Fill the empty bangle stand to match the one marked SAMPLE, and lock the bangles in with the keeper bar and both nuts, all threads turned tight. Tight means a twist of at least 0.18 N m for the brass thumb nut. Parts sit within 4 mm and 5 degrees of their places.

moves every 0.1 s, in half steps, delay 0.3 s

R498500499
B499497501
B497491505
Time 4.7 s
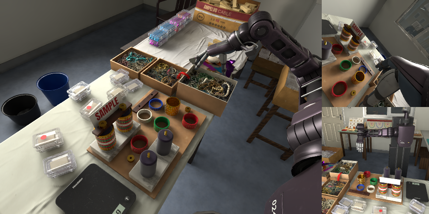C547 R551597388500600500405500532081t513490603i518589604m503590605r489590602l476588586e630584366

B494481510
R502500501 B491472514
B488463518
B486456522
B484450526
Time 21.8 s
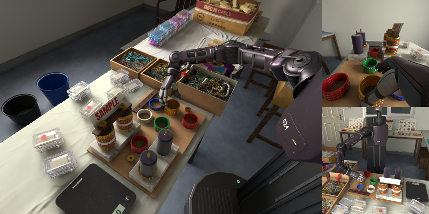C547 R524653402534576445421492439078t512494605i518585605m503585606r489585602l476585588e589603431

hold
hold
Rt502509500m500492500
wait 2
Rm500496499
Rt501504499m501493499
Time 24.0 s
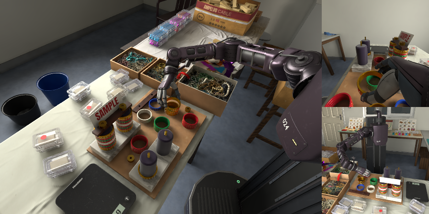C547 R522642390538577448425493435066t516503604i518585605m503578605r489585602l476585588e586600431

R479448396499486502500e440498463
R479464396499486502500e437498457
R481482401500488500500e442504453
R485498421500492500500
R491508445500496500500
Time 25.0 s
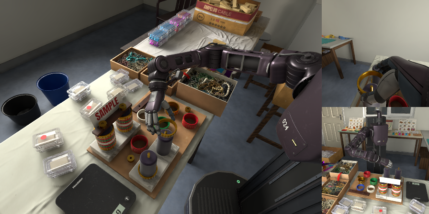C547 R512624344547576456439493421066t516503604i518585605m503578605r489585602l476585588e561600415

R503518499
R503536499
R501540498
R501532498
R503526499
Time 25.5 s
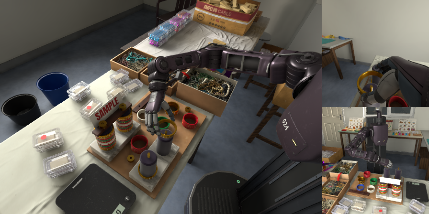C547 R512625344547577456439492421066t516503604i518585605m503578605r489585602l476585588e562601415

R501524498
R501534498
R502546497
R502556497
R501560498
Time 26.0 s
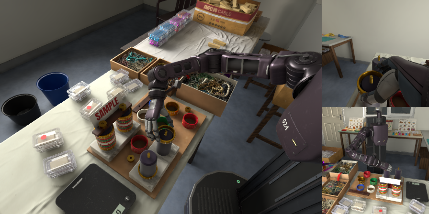C547 R512634344547576456439492421066t516503604i518585605m503578605r489585602l476585588e563605413

R501562498e501520487
R501560498
R501550498
R501536498
R502518497
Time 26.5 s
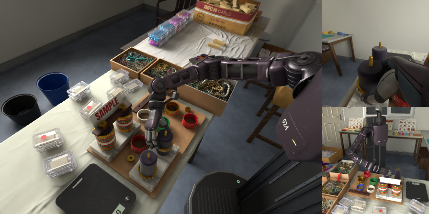C547 R512649344547576456439492421066t516503604i518585605m503578605r489585602l476585588e563611410

R501504498
hold
hold
Rt499500500m500499500
Rt500501500m500499500
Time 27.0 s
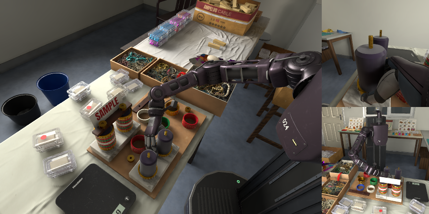C547 R512657343547576456439492421066t516503604i518585605m503578605r490585602l476585588e564615408

Rt500498500i500502500m500502500r500502500l500502499
Rt500496500i500504499m500504500r500505500
Rt499489499i500504499m500507500
Rt498492500i500501500m500505500r500502500l500501499
Rt498496500i500498500m501502500r500497500
R501494498t498501501i500496501r500495500l500499501
R501470498l500499501
R501440498
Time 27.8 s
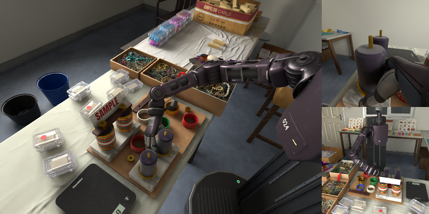C547 R512657344547577456439492421081t515493604i518588605m503585605r489590602l476586587e564614408

R503414499
R504400500
R511396509e500452531
R520402521e511448540
R538428545499502497500e535462550
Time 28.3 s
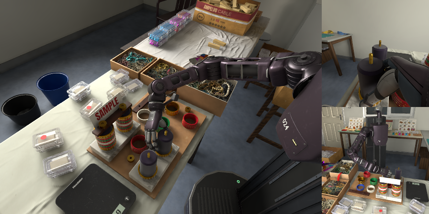C547 R512646344547577456439492421079t513494604i518584606m504585605r489585602l477584588e563610411

R555462564499504497500e562478559
R565498575500504500500e577484561
R565526575500504500500
R563542574498504499500
R561550573498504499500
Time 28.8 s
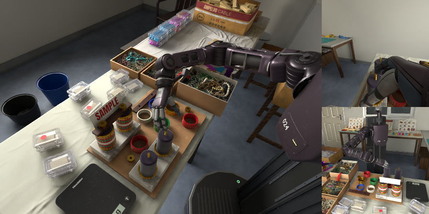C547 R519626353546576455437493422079t513494605i518584606m504585605r489585602l477583588e570600423

R559554572501504498500
R557556568501504498500
R549562558
R540566546500502500500
R524560526
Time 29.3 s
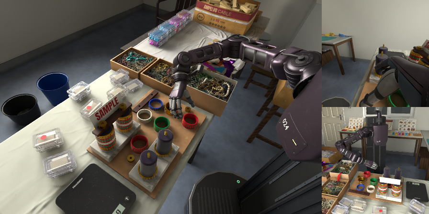C547 R536636373544576453434492425079t513494605i518584606m504585605r489585602l477583588e591597434

R512546512
R503526502
hold
hold
hold
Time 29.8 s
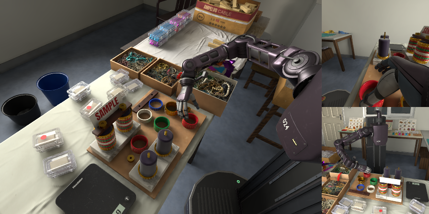C547 R544651383543576452433492427079t513494604i518584606m504585605r489585602l477583588e599598436

R501516498
R500534500
R498538499
R498528499
R501516498503502499500
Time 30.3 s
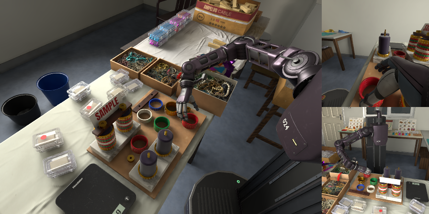C547 R544655383543576452433492426079t513494604i518584606m504585605r489585602l477583588e599599435

hold
R501500498
hold
Rt501505500m500494500
Rt501509500m500491500
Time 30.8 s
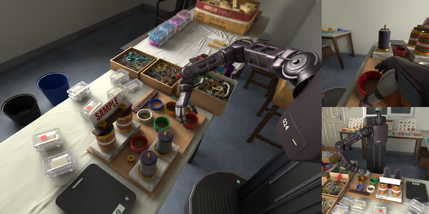C547 R544660383543576452432493427079t513494605i518584606m504585605r489585602l477583588e598602434

Rt501508500
hold
Rt501505500m499496501
Rt501507499m499494501
Rt501508499m499492501
Rt500509499m500491500
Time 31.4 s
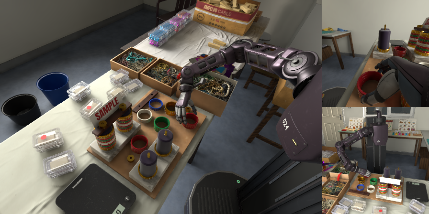C547 R544660383543576452432493427068t514501605i518584606m504579605r489585602l477583588e598602434

Rt499509500m501489499
Rt498508501m502487498
hold
hold
hold
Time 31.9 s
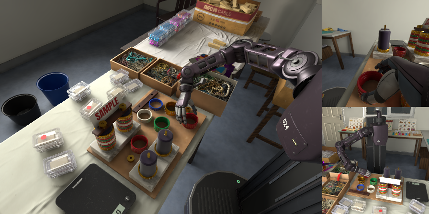C547 R544660383543577452432493427066t516503604i518584606m503579606r489585602l477583588e598602434

R496470491
R488438481
R474422465e485474505
R461416445
R453418436
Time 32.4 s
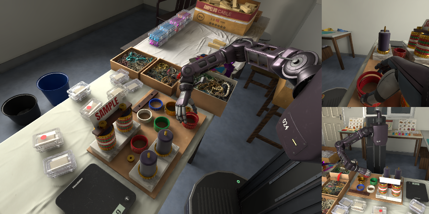C547 R544658383543576452432493427067t515501604i518584606m504577605r489585602l477583588e598601435

R451422430
R451426430
R450426429499500502500
R445432424
R443444421e424496460
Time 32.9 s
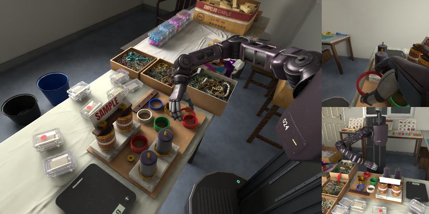C547 R533635368544577453432493427067t515501604i518584606m504577605r489585602l477583588e590598433

R440462414e421500449
R437478412e420502439
R434496408e422506431
R436508409e430508427
R439516411e436510421
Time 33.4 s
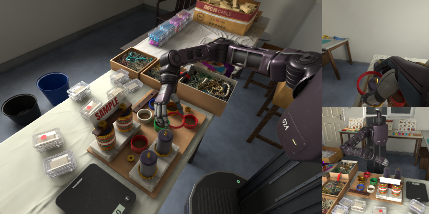C547 R517621347543577453433493427067t515501604i518584606m504577605r489585602l477583588e570598423

R443518421499500502500e446508423
R456520438
R471518459
R488512478
hold
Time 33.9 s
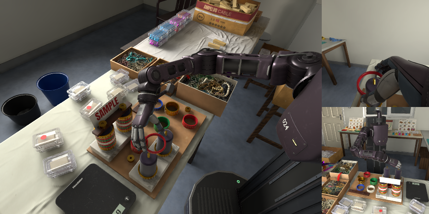C547 R501624325544576452433493426067t515501604i518584606m504577605r489585602l477583588e552600403

hold
hold
R501500498
R501504498
R502518501
R501534503
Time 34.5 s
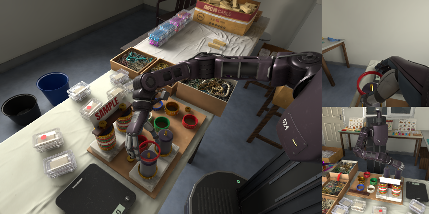C547 R498626322543576452433492426067t515501604i518584606m504577605r489585602l477583588e549601397

R502538501
R501532498
R502526497
R501526498
R501538498
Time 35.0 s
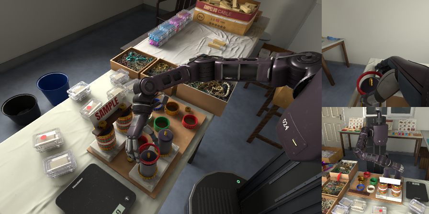C547 R498632322543576452433492426067t515501604i518584606m504577605r489585602l477583588e550604396

R501554498
R500564500
R502568501
R501558498
R501544498
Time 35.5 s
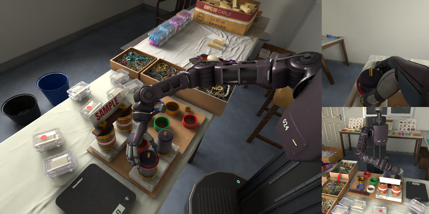C547 R498641322543576452433492426067t516501605i518584606m504577605r489585602l477583588e551609394

R501524498
R501508498
hold
hold
Rt499501500m500499500
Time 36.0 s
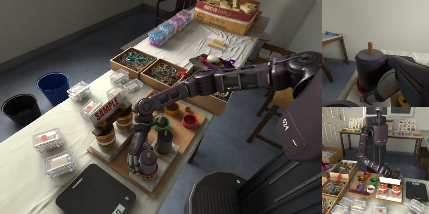C547 R498655322543576452433492427067t516502605i518584606m504577605r489585602l477583588e552615390

Rt501500500m500499500l500501500
Rt500498500i500502500m500502500r500502500l500502499
Rt500496500i500504499m500504500r500505500l500503498
Rt500496500m500504500r500503500l500502499
Rt499495500i500499500m500505500r500499500l500499500
R501494498t498497500i500497501r500496500e499492506
R501470498t498498500e496482514
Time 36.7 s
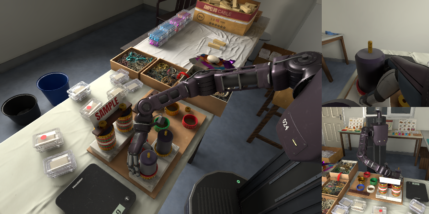C547 R498655322543576452433492427074t516498605i518587605m504581605r489588602l477585587e552615390

R501440498t498500500m499500500l500499501e495472523
R504414500i500499500m499500500e494462529
R507400504l500499501e494454534
R516400519t499500500l500501500
R531410538500498500500
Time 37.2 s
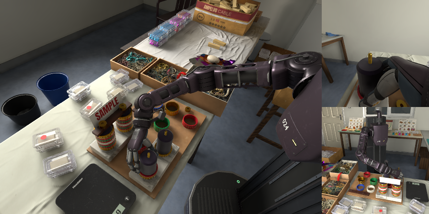C547 R498646322543577452433492427078t514494605i518585606m504585605r489585602l477584588e551611392

R547432557500494500500
R558458570
R562474578499494497500
R565486582499492497500
R565502585500492500500
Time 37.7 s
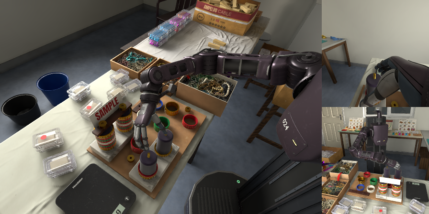C547 R505625332544577453434492425078t513494605i518584605m503585605r489585602l477583588e554601405

R566516583500492500500e570490562
R564532579498492499500e569494552
R557546575499492497500
R553560570501492498500
R551566566500494500500
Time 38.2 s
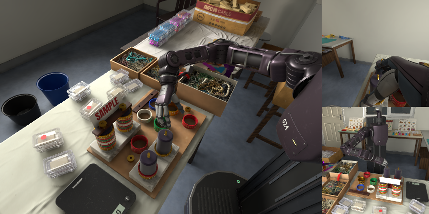C547 R522624354546577456438492422078t513494605i518584605m503585605r489585602l477583588e571599423

R550570564500494500500
R550568561501492498500
R545566556503492499500
R540562550
R530552539500496500500
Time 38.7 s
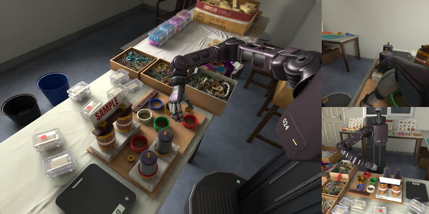C547 R536641372549576458443492418078t513494605i518584605m503585605r489585602l477583588e587600431

R520540524
R509522508
hold
hold
hold
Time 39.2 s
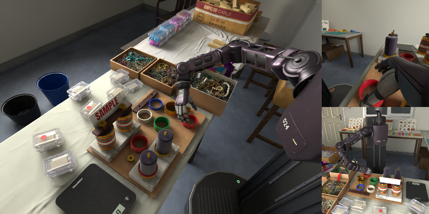C547 R544654383551576460446492416078t513494605i518584605m503585605r489585602l477583588e594602433

R498516499
R498532499
R500536500
R501530498
R501516498
hold
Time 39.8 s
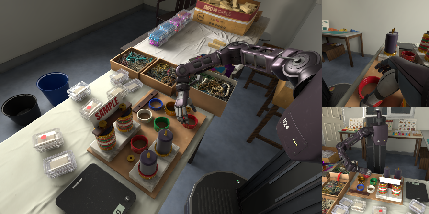C547 R544657383551576460446492416078t513494605i518584605m503585605r489585602l477583588e593604432

R501500498
hold
Rt501506500m500494500
Rt502509500m500492500
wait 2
Rt500505500m500495500
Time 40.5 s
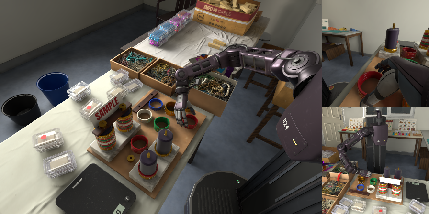C547 R544662383551576460446492416076t513496605i518584605m503583605r489585602l477583588e593606431

Rt500507500m501493500
Rt500508500m501491500
Rt500509500m501490499
Rt500511500m501488499
Rt499512500m500487498
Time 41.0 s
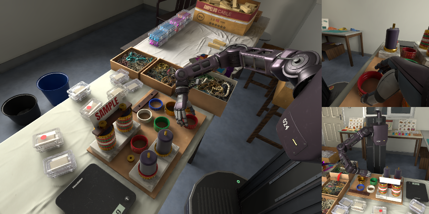C547 R544662383551576460446492416067t515501604i518584605m503578605r489585602l477583588e593606431

hold
hold
R495468492
R489438487e499468513
R479416473502502501500
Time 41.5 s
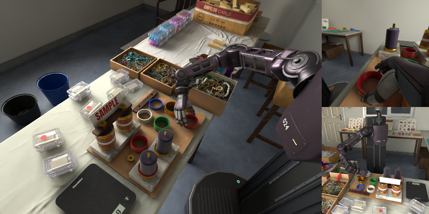C547 R544662383551576460446492416066t515502604i518584605m503577605r489585602l477583588e593606431

R468410457
R461408448501504498500
R457412443
R455418440498506499500
R449426434
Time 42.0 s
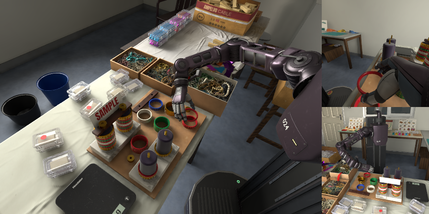C547 R539644377550577460445493417066t515502604i518584605m503577605r489585602l477583588e590601433

R444442426499506502500
R440460419
R440480419500504500500e430500453
R442496422500504500500
R455508440500504500500
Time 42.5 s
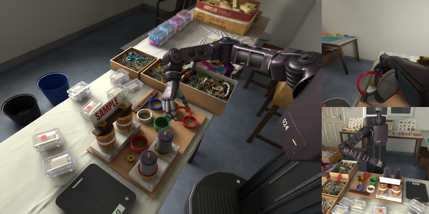C547 R527626362549577458442493419066t515502604i518584605m503577605r489585602l477583588e577599427

R470512458
R486510480
R497504493
R501500498501502503500
hold
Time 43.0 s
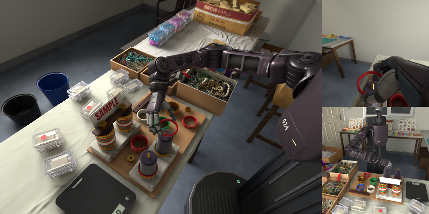C547 R513626344548576457440493420066t515502604i518584605m503577605r489585602l477583588e562600415

hold
R500518496
R499536495498500499500
R500540496
R501532498
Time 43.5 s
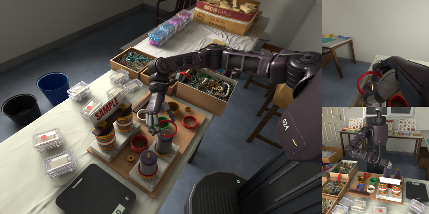C547 R512626344547577457439492421066t515502604i518584605m503577605r489585602l477583588e562601415

R501526498
R501526498
R501538498
R501552498
R502564497
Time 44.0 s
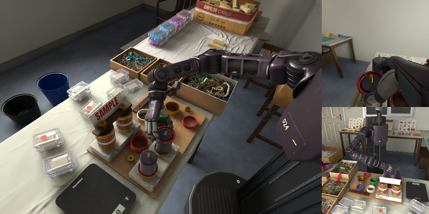C547 R512635343547576456439492421066t515502604i518584605m503577605r489585602l477583588e562605413

R501566498
R502560497
R501546498
R501524498
hold
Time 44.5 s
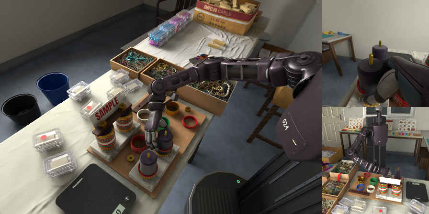C547 R512649343548576456439492421066t515502604i518584605m503577605r489585602l477583588e563612410

hold
Rt498501500m500500501
Rt499500500m500500501l500501500
Rt500499500i500501500m500501500r500501500
Rt501497500i500503499m500502499r500504500l500502499
Rt501496500i500504499m500504499r500505500l500504498
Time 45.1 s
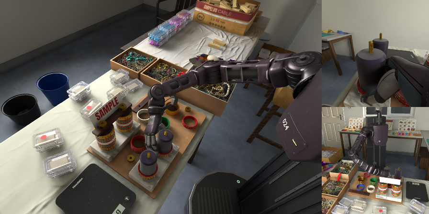C547 R512655343547576456439492421067t515501604i518584605m503577605r489585602l477583588e564614408

Rt499493500m500506500r500503500l500502499
Rt498495500i500499500r500498500l500499501
R501494498t498498500i500496501r500495500e497490505
R501470498
R501442498
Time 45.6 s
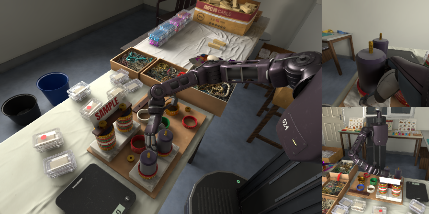C547 R512655343547576456439492421075t515497604i518588604m503582605r489589602l477586587e564614408

R503418499
R502404508
R500408526500504500500
R501426548500508500500
R500474568500510500500
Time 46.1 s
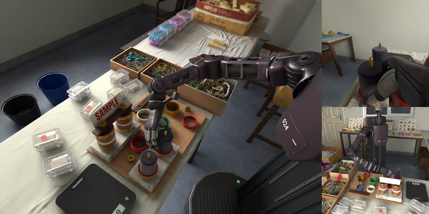C547 R512647343547576456439492421079t513493604i518585605m503585605r489585602l477585587e563609411

R500526580500512500500e535498531
R501558583500512500500e536508525
R501568578500512500500
R500568568500510500500
R499566558501510498500
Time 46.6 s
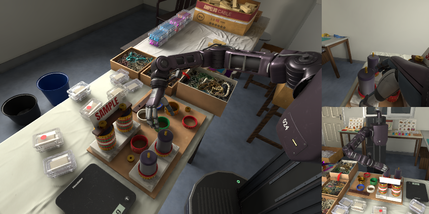C547 R512633357544577453433492426079t513493604i518585605m503585605r489585602l477585587e569603420

R501554540
R501540524502504501500
R501522510
hold
hold
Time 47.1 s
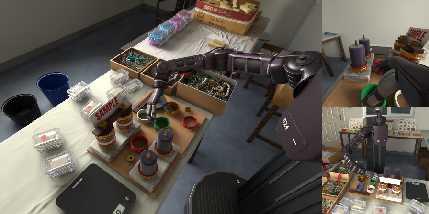C547 R511648374540576449427492432079t513493604i518585605m503585605r489585602l477585587e574608421

hold
R502516501
R502532501
R501536498
R501528498
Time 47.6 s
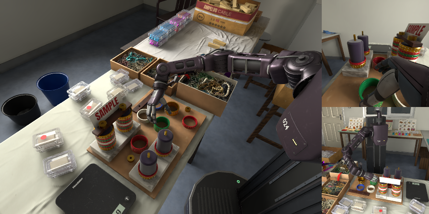C547 R511653376539577449426492433079t513493604i518585605m503585605r489585602l477585587e575609421

R501516498
hold
hold
hold
Rt501510500m500491500
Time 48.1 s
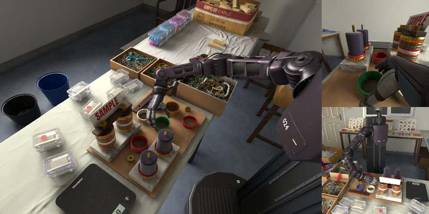C547 R511660377539577449426492433079t513493604i518585605m503585605r489585602l477585587e574612418

hold
Rt501507500
Rt501504500
Rt501506500m501494500
Rt501507500m501492500
Rt501509500m502490500
Rt500510501m501489500
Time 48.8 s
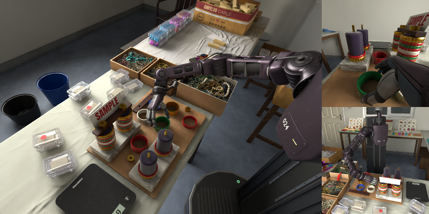C547 R511660377539577449426492433068t514501604i518585605m503579605r489585602l477585587e574612418

Rt499511501m501488499
hold
hold
R500472493
R498442485500502500500
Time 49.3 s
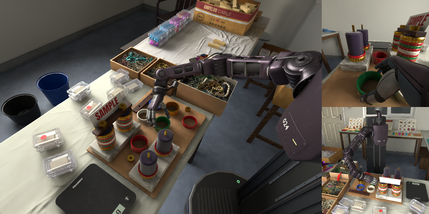C547 R511660377539577449426492433067t516501605i518585605m504577606r489585602l477585587e574612418

R494422468e499466521
R491412450500502500500
R487414441500504500500
R486414435498504499500
R485418432498504499500
